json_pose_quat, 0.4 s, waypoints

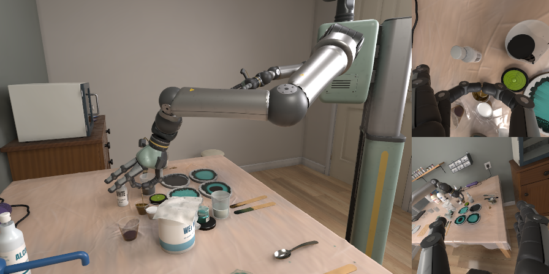R 500 -69 315, 46 83 -31, 77 -55 -33, 126, tips 0 -75 145, 23 74 147, 0 74 147, -23 74 147. L 592 579 65, 39 18 -90, -43 -83 -35, 0, tips 0 11 129, 23 -93 137, 0 -5 130, -23 -94 136. Camera 113 1132 398, 40 -88 -24, -91 -41 -1
{"right": {"position": [0.500, -0.069, 0.315], "rotation": [0.385, -0.758, -0.281, -0.446], "gripper": 0.126, "thumb": [0.000, -0.075, 0.145], "index": [0.023, 0.074, 0.147], "middle": [0.000, 0.074, 0.147], "ring": [-0.023, 0.074, 0.147]}, "left": {"position": [0.592, 0.579, 0.065], "rotation": [0.141, -0.942, 0.254, -0.168], "gripper": 0.000, "thumb": [0.000, 0.011, 0.129], "index": [0.023, -0.093, 0.137], "middle": [0.000, -0.005, 0.130], "ring": [-0.023, -0.094, 0.136]}}

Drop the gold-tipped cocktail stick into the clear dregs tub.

{"right": {"position": [0.500, -0.070, 0.315], "rotation": [0.385, -0.757, -0.281, -0.446]}, "left": {"position": [0.592, 0.579, 0.099], "rotation": [0.137, -0.941, 0.257, -0.171], "thumb": [0.000, 0.008, 0.127], "index": [0.023, -0.088, 0.140], "middle": [0.000, -0.001, 0.128], "ring": [-0.023, -0.089, 0.139]}}
